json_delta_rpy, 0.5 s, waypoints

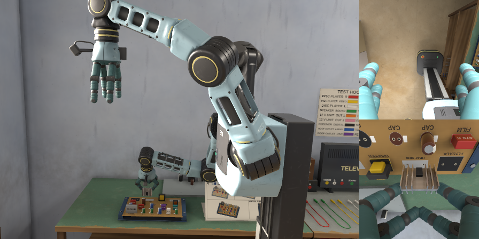R 391 -493 111, -1 -51 -86, 100 -3 1, 42, tips 19 -28 130, 19 30 131, -19 5 124, -19 -5 124. L 460 181 630, 0 0 -100, 0 -100 0, 112, tips 19 66 131, 19 -66 131, -19 -66 131, -19 66 131. Base. Camera 308 956 702, -5 -98 -17, -100 4 3

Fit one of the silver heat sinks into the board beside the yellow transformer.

{"right": {"position": {"x": -7.7, "y": 9.0, "z": -1.0}, "rotation": {"roll": 0.3, "pitch": 0.5, "yaw": -0.2}, "grip": 0.24, "thumb": {"thumb_x": -1.2, "thumb_y": 21.0, "thumb_z": -6.0}, "index": {"index_x": 2.0, "index_y": -38.0, "index_z": -17.0}, "middle": {"middle_x": 0.0, "middle_y": -7.9, "middle_z": -4.0}, "ring": {"ring_x": 0.0, "ring_y": 8.0, "ring_z": -4.0}}, "left": {"position": {"x": 0.2, "y": -0.2, "z": -0.1}}, "base": {"forward": -0.1, "left": 0.0, "turn_left": 0.0}}
